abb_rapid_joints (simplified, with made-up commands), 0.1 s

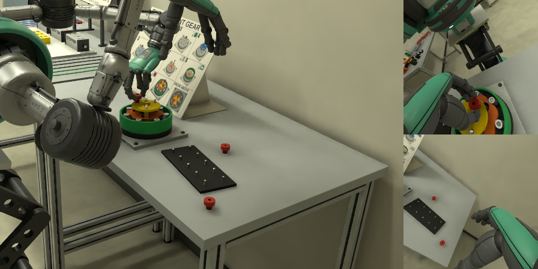R joints 21 81 44 116 92 -111 21, 343 -416 1213, 0 0 -100, 100 0 0, 96, tips 15 -12 123, 21 106 124, 4 106 125, -13 107 122, -28 104 102. L joints 101 9 -95 58 128 -106 -115, 477 4 963, 0 1 -100, 98 22 0, 23, tips 16 -27 124, 24 -66 126, 6 -65 125, -10 -42 56, -22 -42 51. Torso joints 234. Base. Camera -217 -1182 1469, 56 71 -41, 80 -59 7
T_ROB_R: MoveAbsJ [21.4,81.5,43.8,115.7,91.6,-111.5,21.2], v10, fine, tool0;
T_ROB_R: g_MoveTo 96.0;
T_ROB_R: Set_thumb [14.9,-12.0,123.1];
T_ROB_R: Set_index [21.1,105.6,124.2];
T_ROB_R: Set_middle [3.9,106.3,125.3];
T_ROB_R: Set_ring [-12.5,106.7,121.6];
T_ROB_R: Set_little [-28.2,104.4,102.2];
T_ROB_L: MoveAbsJ [101.2,9.0,-94.9,57.6,128.0,-105.6,-114.8], v10, fine, tool0;
T_ROB_L: g_MoveTo 23.1;
T_ROB_L: Set_thumb [15.7,-27.3,124.0];
T_ROB_L: Set_index [23.7,-65.7,126.0];
T_ROB_L: Set_middle [5.9,-65.1,124.8];
T_ROB_L: Set_ring [-9.8,-41.9,56.0];
T_ROB_L: Set_little [-22.1,-41.9,51.2];
Set_torso [234.3];
Set_base [0.0,0.0,0.0];

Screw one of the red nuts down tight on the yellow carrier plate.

T_ROB_R: MoveAbsJ [21.5,81.6,43.8,115.7,91.7,-111.5,21.3], v10, fine, tool0;
T_ROB_L: MoveAbsJ [101.9,21.2,-94.9,71.8,131.5,-86.8,-89.1], v600, fine, tool0;
T_ROB_L: g_MoveTo 32.7;
T_ROB_L: Set_thumb [15.7,-22.5,124.0];
T_ROB_L: Set_index [23.7,-72.1,125.0];
T_ROB_L: Set_middle [5.9,-69.6,124.8];
T_ROB_L: Set_ring [-9.8,-40.9,59.0];
T_ROB_L: Set_little [-21.6,-40.4,54.2];
Set_base [0.0,0.1,0.0];
